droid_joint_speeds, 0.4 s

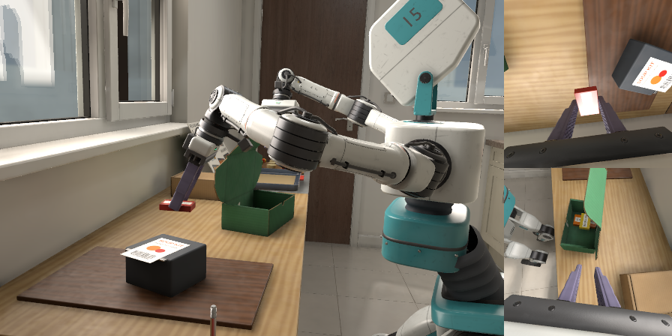R joints 109 30 -85 47 -64 105 -67, 575 -202 998, -3 41 -91, 100 5 -1, 30. L joints 112 59 -96 97 -99 88 -122, 557 363 915, 39 15 -91, -36 93 0, 47. Torso joints 204. Base. Camera -40 1168 1163, 45 -88 -16, -89 -46 3

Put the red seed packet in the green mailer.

[0.00, 0.00, 0.00, 0.00, 0.00, 0.00, 0.00, 0.77, 0.00, -0.25, 0.12, 0.51, 0.09, 0.13, 0.55, 0.67, 0.000, 0.000, 0.000, 0.000]
